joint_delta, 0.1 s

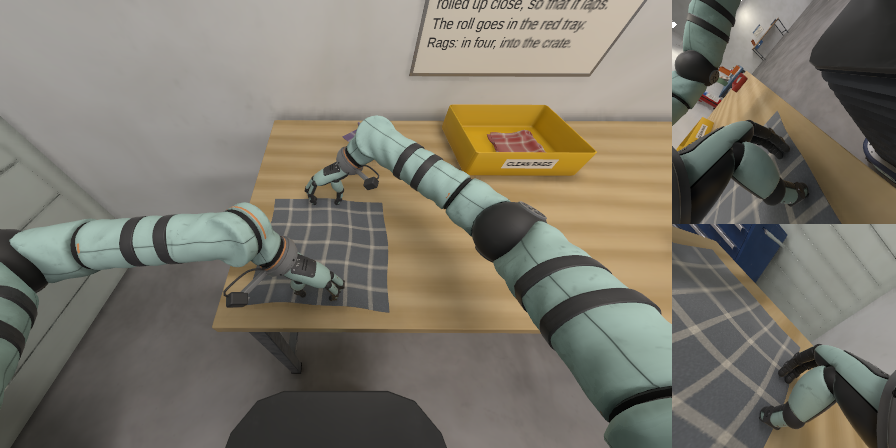R joints 78 21 -49 55 113 -80 -27, 594 28 14, 0 3 -100, 5 100 3, 44, tips 12 11 104, 18 68 106, 3 68 105. L joints 67 55 -66 128 95 -61 6, 349 37 13, 0 -2 -100, 5 100 -2, 44, tips 13 -11 104, 18 -68 105, 3 -68 105. Torso joints 204. Base. Head 0 42. Camera 166 1 468, 61 0 -79, 0 -100 0

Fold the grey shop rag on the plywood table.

R500499500499500500499498t500503500i500498500m500498500 L498500500499499502497497t500497500i500502500m500502500 B500500500 E500499
